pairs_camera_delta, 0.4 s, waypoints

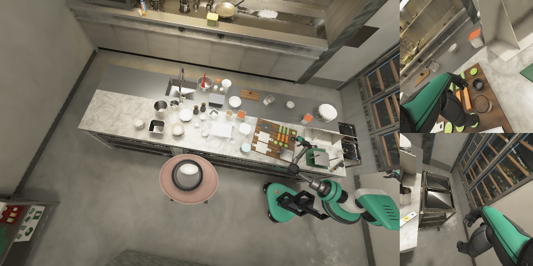R 1823 410 1627, -5 38 93, 76 -59 28, 43, tips 15 18 124, 24 76 125, 6 76 125, -10 41 66, -21 39 60. L 1138 109 1934, -6 37 93, -20 90 -38, 70, tips 15 -5 124, 24 -90 126, 6 -90 126, -10 -41 66, -21 -39 60. Base. Camera 1925, 5 -37 -93

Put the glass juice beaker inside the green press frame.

R: position x=+0 y=+0 z=+0 grip=+1 thumb thumb_x=+0 thumb_y=+0 thumb_z=+0 index index_x=+0 index_y=+0 index_z=+0 middle middle_x=+0 middle_y=+0 middle_z=+0 ring ring_x=+0 ring_y=+0 ring_z=+0 little little_x=+0 little_y=+0 little_z=+0 | L: position x=-5 y=+32 z=+78 rotation rx=+0.1 ry=+0.2 rz=+0.4 grip=+1 thumb thumb_x=+0 thumb_y=+0 thumb_z=+0 index index_x=+0 index_y=+0 index_z=+0 middle middle_x=+0 middle_y=+0 middle_z=+0 ring ring_x=+0 ring_y=+0 ring_z=+0 little little_x=+1 little_y=+0 little_z=+0 | base forward=+0 left=+0 turn_left=+0.0
